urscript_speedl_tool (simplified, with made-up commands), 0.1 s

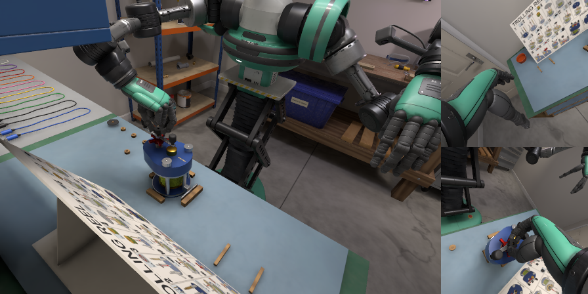R -123 332 495, 4 100 1, 100 -4 2, 15, tips 15 32 124, 23 61 125, 6 62 125, -10 43 56, -22 42 51. L 336 219 336, 0 100 0, 56 0 83, 96, tips 15 12 123, 21 -106 124, 4 -106 125, -13 -107 122, -28 -104 102. Base. Camera 525, 8 60 79, 99 -12 0

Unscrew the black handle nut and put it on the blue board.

right: speedl(in_tool([0.002, -0.004, 0.014, 0.00, 0.00, 0.00]), a=5)
right: rq_move(254)
right: set_thumb([0.000, 0.000, 0.000])
right: set_index([0.000, 0.000, 0.000])
right: set_middle([0.000, 0.000, 0.000])
right: set_ring([0.000, 0.000, 0.000])
right: set_little([0.000, 0.000, 0.000])
left: speedl(in_tool([0.000, 0.000, 0.000, 0.00, 0.00, 0.00]), a=5)
left: rq_move(0)
left: set_thumb([0.000, 0.000, 0.000])
left: set_index([0.000, 0.000, 0.000])
left: set_middle([0.000, 0.000, 0.000])
left: set_ring([0.000, 0.000, 0.000])
left: set_little([0.000, 0.000, 0.000])
set_base([0.000, 0.000, 0.00])
